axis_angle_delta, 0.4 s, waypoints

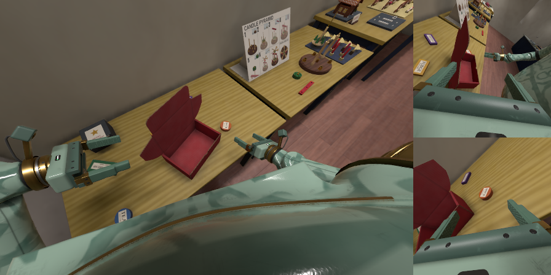R 348 -283 871, 86 29 -41, 12 -91 -39, 110. L 315 154 1088, 23 -91 -34, -88 -34 32, 110. Base. Camera 109 -20 1417, 47 -15 -87, -30 -95 0

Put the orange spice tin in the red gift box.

right position: 2.9 0.4 0.0; rotation: -0.46 0.04 0.89 14.2
left position: 0.0 0.0 -0.1; rotation: -0.61 0.79 -0.02 0.1
base: 0.0 0.0 0.0
